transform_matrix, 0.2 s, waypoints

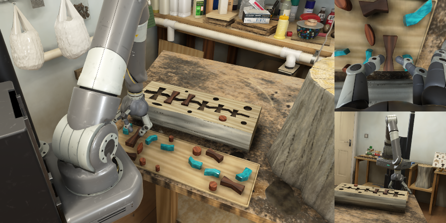R 336 356 55, -3 5 -100, -53 84 6, 29, tips 0 -27 176, 30 118 163, 0 25 178, -30 125 156. Base. Camera -34 -510 794, 43 70 -57, 85 -52 0
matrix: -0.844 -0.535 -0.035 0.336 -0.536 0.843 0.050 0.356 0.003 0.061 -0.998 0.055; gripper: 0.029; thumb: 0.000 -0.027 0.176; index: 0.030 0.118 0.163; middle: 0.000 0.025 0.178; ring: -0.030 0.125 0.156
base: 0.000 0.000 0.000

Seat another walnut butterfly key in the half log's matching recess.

matrix: -0.844 -0.535 -0.034 0.336 -0.536 0.843 0.050 0.356 0.002 0.061 -0.998 0.039; gripper: 0.021; thumb: 0.000 -0.022 0.176; index: 0.030 0.124 0.156; middle: 0.000 0.020 0.178; ring: -0.030 0.126 0.156
base: 0.000 0.000 0.001
